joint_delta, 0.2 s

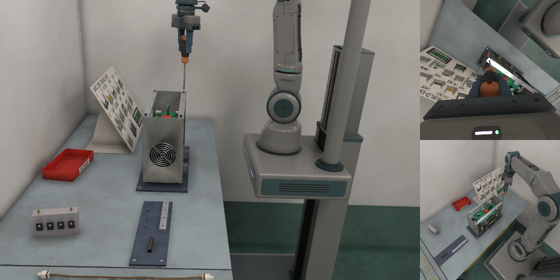R joints 15 1 -13 98 0 82 112, 409 -182 415, 0 0 -100, -64 77 0, 31. Torso joints 505. Base. Camera 388 1250 639, -6 -92 -38, -100 4 6

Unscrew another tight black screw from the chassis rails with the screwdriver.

R498500498500501500750490 B500500500
